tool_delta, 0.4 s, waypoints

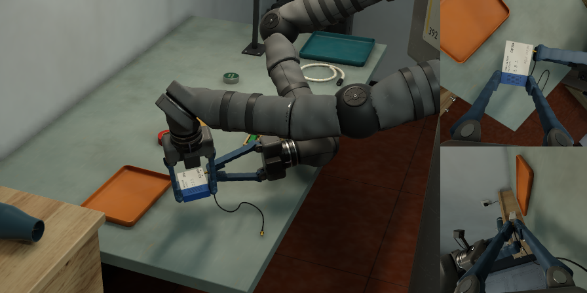R -8 874 1404, -97 17 -19, 17 99 3, 4. L -46 869 1325, 9 96 28, 97 -15 19, 58. Camera 965, 0 50 87, 100 -1 0

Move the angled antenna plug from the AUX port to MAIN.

R500500509500500500496 L500500500500500500490
